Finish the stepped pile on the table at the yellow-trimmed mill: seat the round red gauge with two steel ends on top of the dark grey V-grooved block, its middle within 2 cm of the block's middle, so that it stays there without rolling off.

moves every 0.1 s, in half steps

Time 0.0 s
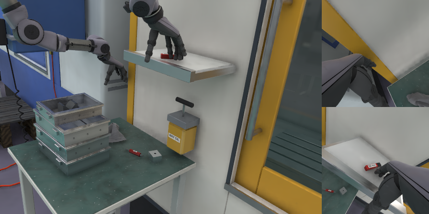C522 R504548480500600500574500567096t515488623i526605624m505606625r484606622l460602603e498437413 L451607594500600500426500433096t515512623i526395624m505394625r484394622l460398603e378542521

hold
Lm500502500
Lm500519499r501511501l500502501
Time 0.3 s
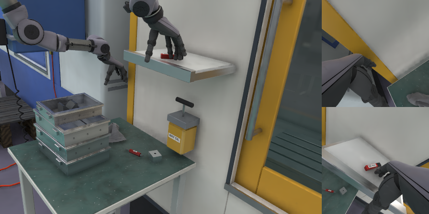C522 R504548480500600500574500567096t515488623i526605624m505606625r484606622l460602603e498437413 L451607594500600500426500433096t515512623i526395624m505394625r484394622l460398603e378542521

Lm500544485r504542494l505524507
Li500501500m500556462r505563467l511553495
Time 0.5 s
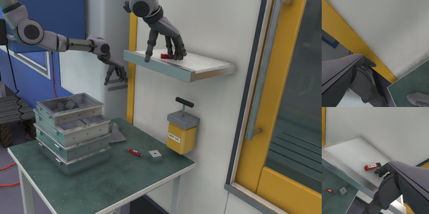C522 R504548480500600500574500567096t515488623i526605624m505606625r484606622l460602603e498437413 L451607594500600500426500433087t515512623i526395624m505426618r486421621l463412609e378542521

Lm500543456r504552447l512561467
Lm500519468r501524456l508540453
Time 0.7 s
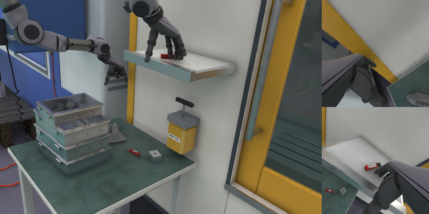C522 R504548480500600500574500567096t515488623i526605624m505606625r484606622l460602603e498437413 L451607594500600500426500433072t515512623i526396625m505455586r489460582l473459588e378542521

Lr500505478l502512465
Lm500501494r500501493l499499484
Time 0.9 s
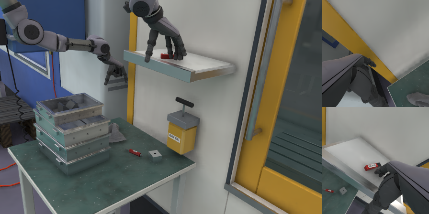C522 R504548480500600500574500567096t515488623i526605624m505606625r484606622l460602603e498437413 L451607594500600500426500433071t515512623i526396624m505456579r489460571l473463565e378542521

Li500501501m500500495r500500495l500499494
R500496500 L496506497t500497501i499508501l500500496
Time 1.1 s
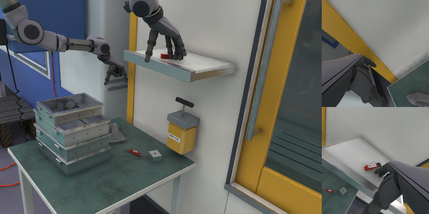C522 R504548480500600500574500567096t515488623i526605624m505606625r484606622l460602603e498437413 L451607594500600500426500433071t515512623i526396625m505457575r489460568l473462561e378542521

R500490500 L489516494t500493501i499511501
R500482500 L477532490t500490501i499513500
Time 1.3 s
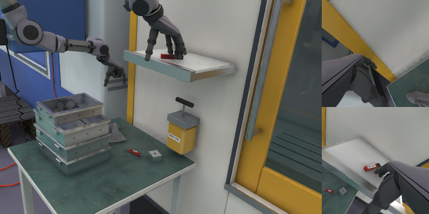C522 R504547480500600500574500567096t515488623i526605624m505606625r484606622l460602603e498436412 L449609593500600500426500433062t515507624i525405626m505456574r489460567l473463560e377543521

R500476500 L468544485t500489501i499511496
R500468500 L461558480t500490498i499511491
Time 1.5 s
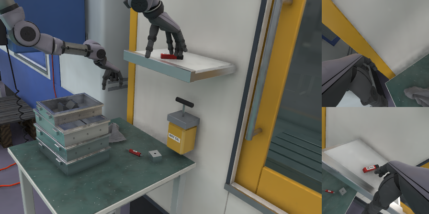C522 R504544480500600500574500567096t515488623i526605624m505606625r484606622l460602603e497435410 L446614591500600500426500433051t515501625i524413624m505456574r489460567l473463560e375544520

R498462500 L455568477t500489493i499510487
R500462500 L455566479t500489489i499509488
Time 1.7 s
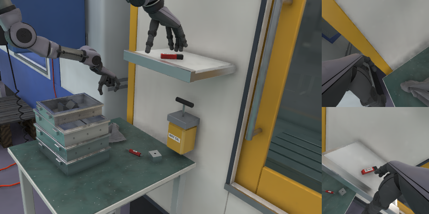C522 R504540480500600500574500567096t515488623i526605624m505606625r484606622l460602603e495434407 L441622589500600500426500433040t515493621i524420615m505456574r489460567l473463560e372545518

R500466500 L456560481t500490486i499509493
R500472500 L466546484t500490490i499510497
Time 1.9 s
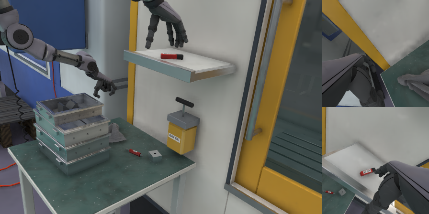C522 R504536480500600500574500567096t515488623i526605624m505606625r484606622l460602603e494432405 L437628587500600500426500433031t515486612i523426610m505456574r489460567l473463560e369546517

R500480500 L478532488t500490494i500503499
R500490500 L489516494t500491498i500503499
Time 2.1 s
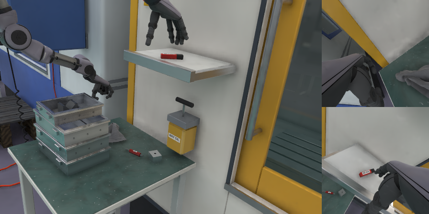C522 R504535480500600500574500567096t515488623i526605624m505606625r484606622l460602603e493431403 L435630586500600500426500433023t515481609i523429610m505456574r489460567l473463560e368547517

R500496500 L496506499t500499499i499504499r500500499
Lt501495499i499511497m500500498r500500497l500500498
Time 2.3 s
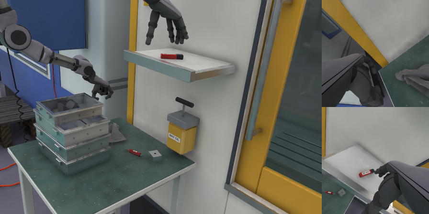C522 R504534480500600500574500567096t515488623i526605624m505606625r484606622l460602603e493431403 L434631586500600500426500433020t515479608i523431609m505456574r489460566l473463560e367547517

Lt500499500i500501500m500501500r500500499l500499500
Lt500498500i500501500m500501500l500499500
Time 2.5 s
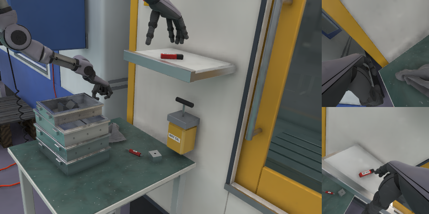C522 R504534480500600500574500567096t515488623i526605624m505606625r484606622l460602603e493431403 L434631586500600500426500433016t516476608i523435608m505457574r489460565l473462559e367547517

Lt500499501i501495502m500500501r500500502l500500501 B500497501
Lr500500501 B501490502
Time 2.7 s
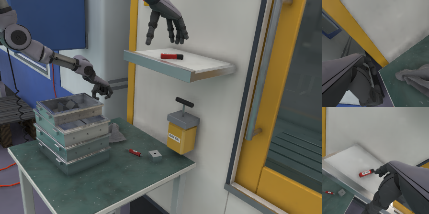C522 R504535480500600500574500567096t515488623i526605624m505606625r484606622l460602603e493431403 L434631586500600500426500433016t516476608i523433609m505457574r489460565l473462559e368547517

B502480504
B503470506
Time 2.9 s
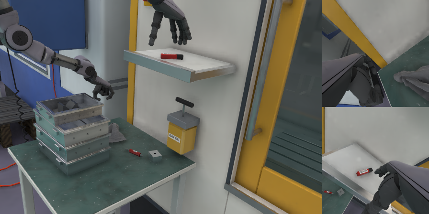C522 R507535478500600500574500568096t515488623i526605624m505606625r484606622l460602603e496431401 L437631583500600500426500432017t516476609i523431610m505457574r489460566l473462560e370547514

B504460508
B505452510
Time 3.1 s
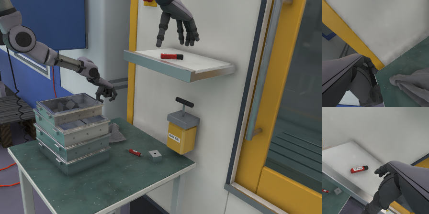C522 R514535474500600500573500569096t515488623i526605624m505606625r484606622l460602603e503431397 L442631578500600500427500431017t516476609i523431610m505457574r489460566l473462560e375547509

B506444512
B507438513
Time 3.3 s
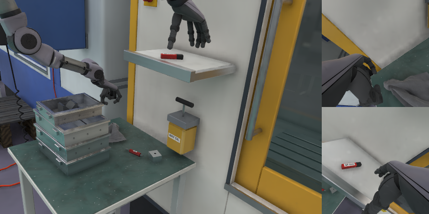C522 R523535468500600500571500570096t515488623i526605624m505606625r484606622l460602603e512431392 L449631571500600500428500430017t516476609i523431610m505457574r489460566l473462560e383547501

B507434514
B507432514
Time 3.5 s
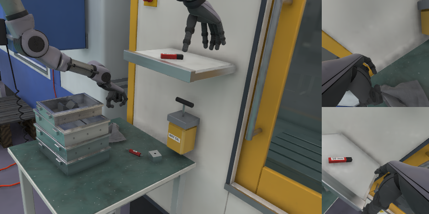C522 R531534463500600500570500571096t515488623i526605624m505606625r484606622l460602603e524431385 L456631565500600500430500429017t516476609i523431610m505457574r489460566l473462560e392547492

B507430515
B508430514
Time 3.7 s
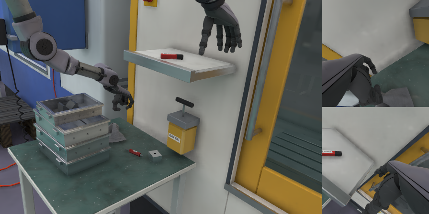C522 R544535455500600500568500573096t515488623i526605624m505606625r484606622l460602603e537431379 L467631554500600500431500427017t516476609i523431610m505457574r489460566l473462560e402547483

B508430514
B507434514
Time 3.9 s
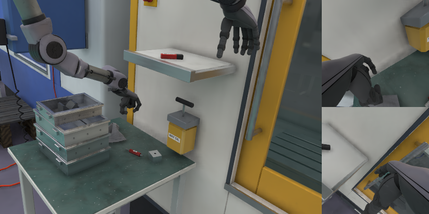C522 R555535449500600500567500574096t515488623i526605624m505606625r484606622l460602603e549431372 L476631547500600500433500426017t516476609i523431610m505457574r489460566l473462560e413547474

B506438513
B506445512
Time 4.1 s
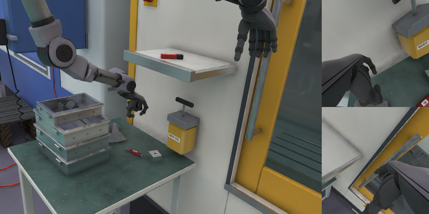C522 R565534443500600500566500575096t515488623i526605624m505606625r484606622l460602603e561431366 L484631540500600500434500425017t516476609i523431610m505457574r489460566l473462560e423547465

B505452510
B504458509
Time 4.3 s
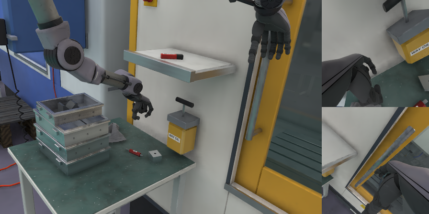C522 R571535441500600500565500576096t515488623i526605624m505606625r484606622l460602603e571431362 L488631536500600500435500424017t516476609i523431610m505457574r489460566l473462560e431547459

B503469506
B502479505
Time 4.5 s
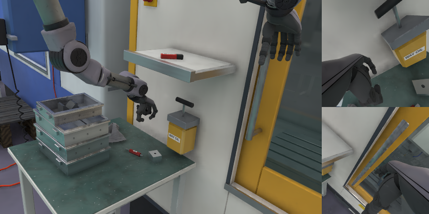C522 R577534437500600500564500577096t515488623i526605624m505606625r484606622l460602603e577431359 L493631532500600500436500423017t516476609i523431610m505457574r489460566l473462560e436547455

B501489503
hold
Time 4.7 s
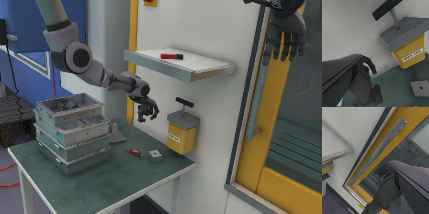C522 R579534437500600500563500577096t515488623i526605624m505606625r484606622l460602603e580431358 L495631531500600500437500423017t516476609i523431610m505457574r489460566l473462560e438547453

hold
hold
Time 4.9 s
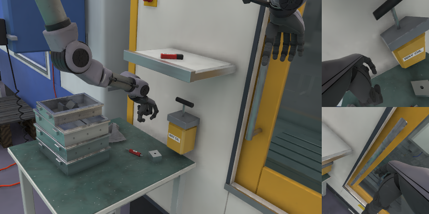C522 R578535437500600500564500577096t515488623i526605624m505606625r484606622l460602603e579431358 L494631531500600500436500423017t516476609i523431610m505457574r489460566l473462560e438547453

hold
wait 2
R500504500 L500504500
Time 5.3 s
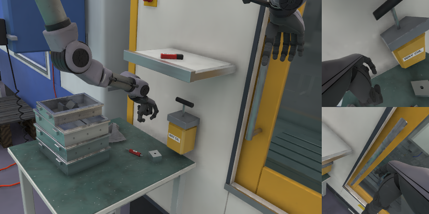C522 R578535437500600500564500577096t515488623i526605624m505606625r484606622l460602603e579431359 L494631531500600500436500423017t516476609i523431610m505457574r489460566l473462560e438547453

R500518500e500518500 L500518500e500518500
R500534500e500536500 L500534500e500536500
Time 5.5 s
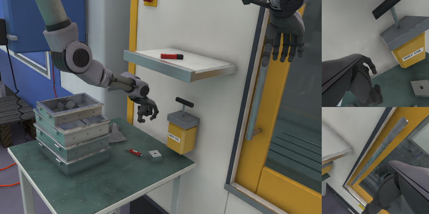C522 R579536437500600500564500577096t515488623i526605624m505606625r484606622l460602603e580432359 L495632531500600500436500423017t516476609i523431610m505457574r489460566l473462560e438548453

R500548500e500546502 L498548500e500546502
R500554500e503548507 L500554500e503542505
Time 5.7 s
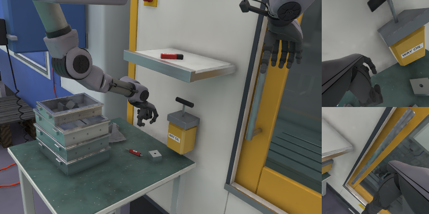C522 R578540437500600500564500577096t515488623i526605624m505606625r484606622l460602603e580437359 L494636531500600500436500423017t516476609i523431610m505457574r489460566l473462560e438553453

R500550500e503546507 L502550500e503542505
R500544500e500544502 L500544500e500542500
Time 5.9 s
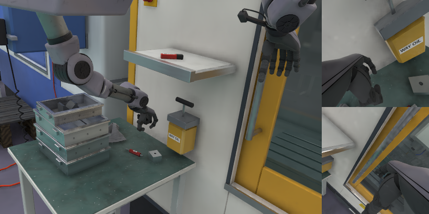C522 R578547437500600500564500577096t515488623i526605624m505606625r484606622l460602603e580442360 L495643531500600500436500423017t516476609i523431610m505457574r489460566l473462560e439557454

R500534500e499538496 L500534500e497544495
R500522500e496530489 L500522500e495538493
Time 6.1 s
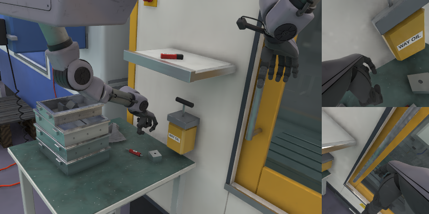C522 R578551437500600500564500577096t515488623i526605624m505606625r484606622l460602603e580446359 L495647531500600500436500423017t516476609i523431610m505457574r489460566l473462560e438562454

hold
hold
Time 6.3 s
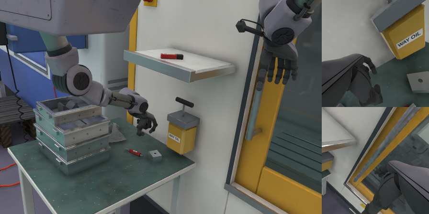C522 R578551437500600500563500577096t515488623i526605624m505606625r484606622l460602603e579448358 L495648531500600500436500423017t516476609i523431610m505457574r489460566l473462560e438564453

hold
hold
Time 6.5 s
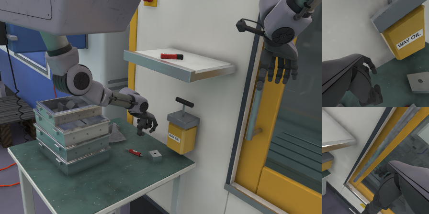C522 R578551437500600500564500577096t515488623i526605624m505606625r484606622l460602603e579448358 L495648531500600500436500423017t516476609i523431610m505457574r489460566l473462560e438564453

L498500500
L489490494502494502500
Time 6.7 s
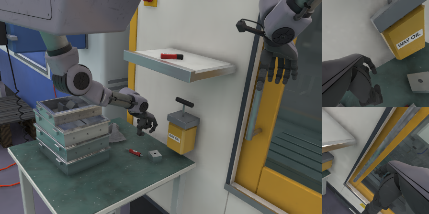C522 R578551437500600500564500577096t515488623i526605624m505606625r484606622l460602603e579448358 L494647531500600500437500423017t516476609i523431610m505457574r489460566l473462560e438564453

L480482487503488507500
L474484474504482511500
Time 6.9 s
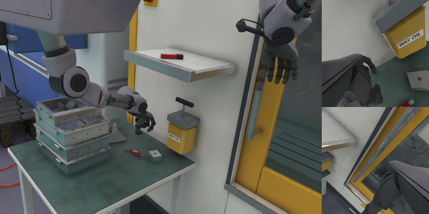C522 R578551437500600500564500577096t515488623i526605624m505606625r484606622l460602603e579448358 L492645529497600501441499419017t516476609i523431610m505457574r489460566l473462560e437565450

L471488465508476515500
L472490459508474515500
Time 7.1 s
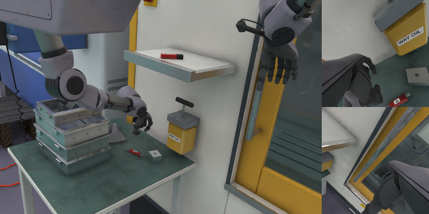C522 R578551437500600500564500577096t515488623i526605624m505606625r484606622l460602603e579448358 L488644525491600503449498414017t516476609i523431610m505457574r489460566l473462560e436565444

L484494471505482509500
L495496491
